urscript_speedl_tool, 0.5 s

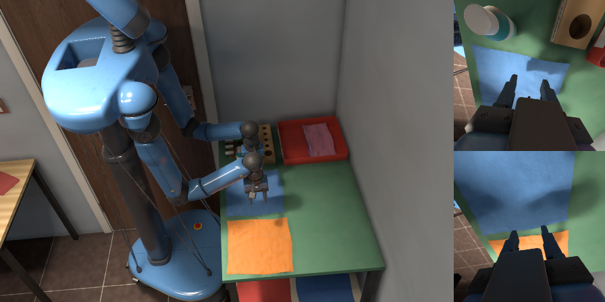R -19 1360 1105, 2 100 0, 100 -2 3, 48. L -23 1360 1294, 2 100 0, 100 -2 3, 50. Base. Camera 2217, -8 69 72, 99 11 0

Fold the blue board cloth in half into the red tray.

speedl(in_tool([0.005, -0.031, 0.062, 0.03, 0.00, 0.00]), a=5) # right
rq_move(124) # right
speedl(in_tool([0.007, -0.031, 0.060, 0.03, 0.01, 0.00]), a=5) # left
rq_move(120) # left
set_base([0.000, 0.000, 0.000])
